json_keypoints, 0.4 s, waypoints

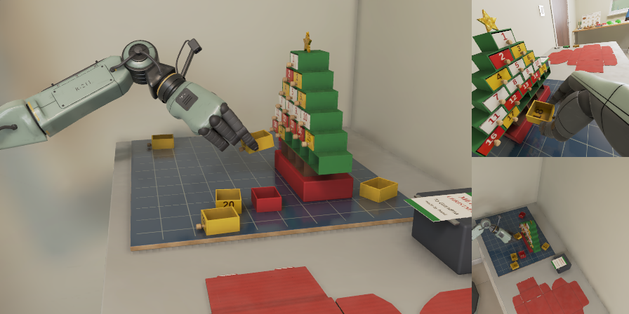R 692 -34 95, 71 6 -70, 8 -100 0, 23, tips 19 27 148, 20 85 150, 8 54 76, -13 51 68. Base. Camera 461 -938 363, 22 93 -31, 97 -23 -1
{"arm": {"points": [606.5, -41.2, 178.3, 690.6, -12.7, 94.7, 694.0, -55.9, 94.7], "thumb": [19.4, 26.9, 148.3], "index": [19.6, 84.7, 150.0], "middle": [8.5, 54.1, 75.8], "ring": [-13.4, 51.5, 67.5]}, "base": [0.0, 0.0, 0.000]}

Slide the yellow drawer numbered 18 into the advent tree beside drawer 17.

{"arm": {"points": [622.0, -31.1, 178.7, 711.3, -30.4, 97.3, 707.2, -57.8, 97.3], "thumb": [19.6, 37.2, 146.6], "index": [20.8, 74.0, 148.1], "middle": [8.5, 53.3, 76.4], "ring": [-13.3, 50.7, 68.0]}, "base": [0.6, 0.0, 0.000]}
